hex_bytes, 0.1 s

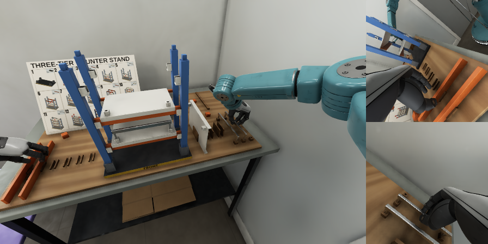R 226 404 518, -4 99 13, 96 0 28, 1, tips 17 41 122, 23 57 124, 5 57 123. L -490 399 314, -9 94 33, -96 0 -27, 25, tips 15 -27 124, 21 -67 125, 4 -67 125. Base. Head -16 38. Camera 1279, 0 61 79, 100 0 0

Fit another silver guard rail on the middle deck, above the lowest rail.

8098037AC800800800FFF800800800800800800800800800800800800800800800BD6800800800800800800800800800800800800800800
